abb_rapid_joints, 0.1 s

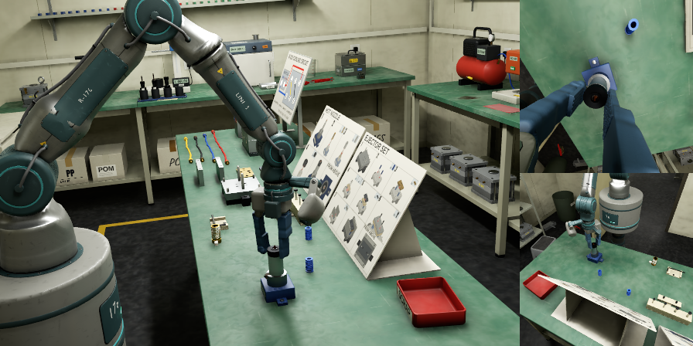R joints -12 39 109 0 32 130, 538 112 115, -1 0 -100, 89 -47 0, 34. Torso joints 247. Base. Camera 475 -1077 684, 2 95 -30, 100 -4 -7
MoveAbsJ [-12.5,39.2,108.9,-0.3,32.1,130.4], vmax, fine, tool0;
g_MoveTo 33.9;
Set_torso [246.9];
Set_base [0.0,0.0,0.0];

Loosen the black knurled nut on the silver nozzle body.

MoveAbsJ [-13.2,39.5,108.1,0.2,32.6,101.7], vmax, fine, tool0;
g_MoveTo 19.9;
Set_base [0.2,-0.1,0.0];
